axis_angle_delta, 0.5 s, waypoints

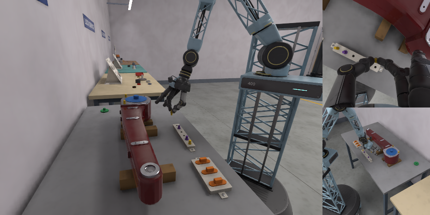R 475 -360 135, 37 -12 -92, -22 -98 3, 5, tips 0 -17 175, 30 106 172, 0 12 177, -30 98 175. Camera 1149 125 441, -72 -60 -34, -64 76 1

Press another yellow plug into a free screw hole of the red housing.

position: -2.6 -10.7 5.8; rotation: 0.01 0.00 -1.00 8.7; gripper: 0.0; thumb: 0.0 2.1 -0.9; index: 0.0 0.1 -0.1; middle: 0.0 -3.1 -1.7; ring: 0.0 -0.3 0.2
